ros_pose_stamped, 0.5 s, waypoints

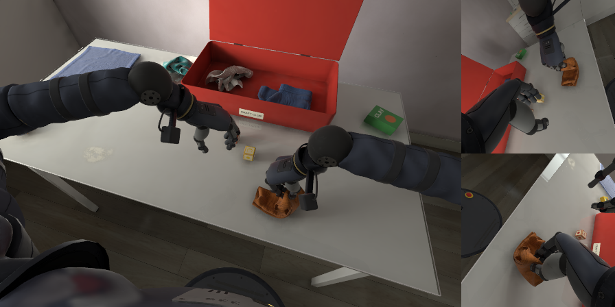R 389 -59 71, 1 -35 -94, 14 93 -35, 4, tips 16 34 125, 20 55 126, 3 52 126, -13 47 122, -27 49 109. L 427 136 161, 0 1 -100, -48 88 0, 44, tips 15 -17 124, 21 -77 125, 4 -76 125, -13 -77 121, -28 -79 109. Base. Head 15 55. Camera 120 19 600, 55 15 -82, 26 -97 0
right_pose: {position: {x: 0.3893, y: -0.0593, z: 0.0712}, orientation: {x: 0.066, y: 0.981, z: -0.179, w: 0.018}}
right_gripper: {position: 0.0043}
right_thumb: {thumb_x: 0.0161, thumb_y: 0.0344, thumb_z: 0.1250}
right_index: {index_x: 0.0201, index_y: 0.0553, index_z: 0.1258}
right_middle: {middle_x: 0.0029, middle_y: 0.0522, middle_z: 0.1261}
right_ring: {ring_x: -0.0130, ring_y: 0.0468, ring_z: 0.1221}
right_little: {little_x: -0.0272, little_y: 0.0492, little_z: 0.1087}
left_pose: {position: {x: 0.4274, y: 0.1356, z: 0.1611}, orientation: {x: -0.250, y: 0.968, z: 0.002, w: 0.001}}
left_gripper: {position: 0.0438}
left_thumb: {thumb_x: 0.0148, thumb_y: -0.0174, thumb_z: 0.1245}
left_index: {index_x: 0.0208, index_y: -0.0765, index_z: 0.1253}
left_middle: {middle_x: 0.0041, middle_y: -0.0760, middle_z: 0.1255}
left_ring: {ring_x: -0.0127, ring_y: -0.0770, ring_z: 0.1215}
left_little: {little_x: -0.0279, little_y: -0.0789, little_z: 0.1088}
base: {forward: 0.0000, left: 0.0000, turn_left: 0.000}
head: {pan: 0.260, tilt: 0.961}

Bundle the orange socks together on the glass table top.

right_pose: {position: {x: 0.3895, y: -0.0443, z: 0.0689}, orientation: {x: 0.024, y: 0.972, z: -0.231, w: 0.018}}
right_gripper: {position: 0.0000}
right_thumb: {thumb_x: 0.0174, thumb_y: 0.0605, thumb_z: 0.1148}
right_index: {index_x: 0.0199, index_y: 0.0423, index_z: 0.1205}
right_middle: {middle_x: 0.0047, middle_y: 0.0432, middle_z: 0.1216}
right_ring: {ring_x: -0.0129, ring_y: 0.0466, ring_z: 0.1220}
right_little: {little_x: -0.0272, little_y: 0.0491, little_z: 0.1087}
left_pose: {position: {x: 0.4273, y: 0.1354, z: 0.1612}, orientation: {x: -0.250, y: 0.968, z: 0.002, w: 0.001}}
left_gripper: {position: 0.0441}
left_thumb: {thumb_x: 0.0150, thumb_y: -0.0172, thumb_z: 0.1245}
left_index: {index_x: 0.0208, index_y: -0.0766, index_z: 0.1253}
left_middle: {middle_x: 0.0041, middle_y: -0.0761, middle_z: 0.1254}
left_ring: {ring_x: -0.0127, ring_y: -0.0771, ring_z: 0.1215}
left_little: {little_x: -0.0278, little_y: -0.0791, little_z: 0.1088}
